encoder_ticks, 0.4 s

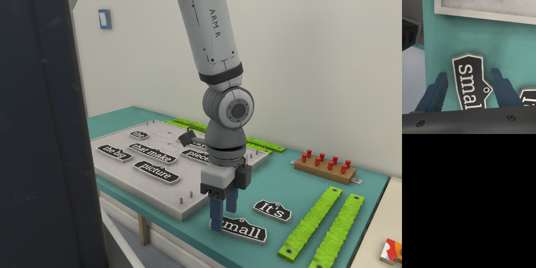R joints 105 26 138 0 16 -130, -29 -334 828, 0 0 -100, 42 -91 0, 56. Torso joints 482. Base. Camera -386 -16 1183, 75 -55 -36, -59 -80 0
3242,2339,3622,2049,2231,573,56,482,0,0,2048

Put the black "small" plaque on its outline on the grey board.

3242,2367,3624,2049,2201,573,56,482,0,0,2048
